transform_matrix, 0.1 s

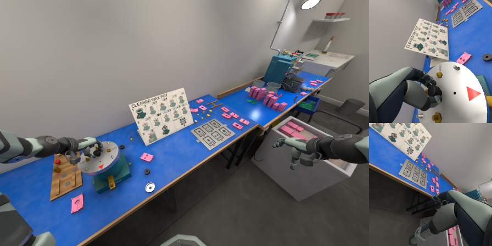R 443 -365 1076, -1 -2 -100, 99 16 -1, 81, tips 13 -10 103, 18 89 104, 3 90 105, -11 90 102. L 438 447 1006, 2 0 -100, -98 19 -2, 24, tips 11 -20 104, 20 -56 105, 4 -57 106, -9 -36 47. Base. Camera 136 7 1503, 74 6 -67, 8 -100 0
right matrix: -0.164 0.986 -0.006 0.443 0.986 0.164 -0.015 -0.365 -0.014 -0.008 -1.000 1.076; gripper: 0.081; thumb: 0.013 -0.010 0.103; index: 0.018 0.089 0.104; middle: 0.003 0.090 0.105; ring: -0.011 0.090 0.102
left matrix: -0.186 -0.982 0.022 0.438 -0.983 0.186 0.002 0.447 -0.006 -0.022 -1.000 1.006; gripper: 0.024; thumb: 0.011 -0.020 0.104; index: 0.020 -0.056 0.105; middle: 0.004 -0.057 0.106; ring: -0.009 -0.036 0.047
base: 0.000 0.000 0.000

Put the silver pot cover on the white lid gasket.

right matrix: -0.164 0.986 -0.006 0.443 0.986 0.164 -0.015 -0.365 -0.013 -0.008 -1.000 1.076
left matrix: -0.185 -0.982 0.022 0.438 -0.983 0.185 0.002 0.447 -0.006 -0.021 -1.000 1.006; gripper: 0.040; thumb: 0.013 -0.013 0.104; index: 0.020 -0.065 0.105; middle: 0.005 -0.067 0.105; ring: -0.009 -0.035 0.051
